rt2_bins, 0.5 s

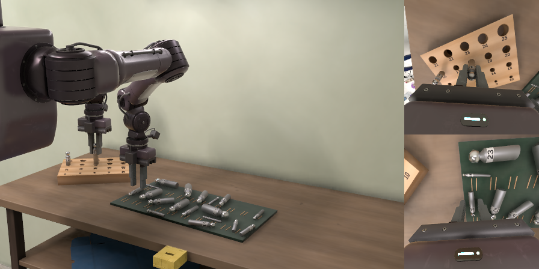R 524 -69 40, 0 0 -100, -2 -100 0, 28. L 622 188 84, 0 0 -100, 18 -98 0, 17. Base. Camera -659 -928 586, 85 45 -25, 47 -88 2

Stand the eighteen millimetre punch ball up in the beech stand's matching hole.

0 128 129 120 128 128 126 191 128 128 118 128 128 128 255 128 128 128
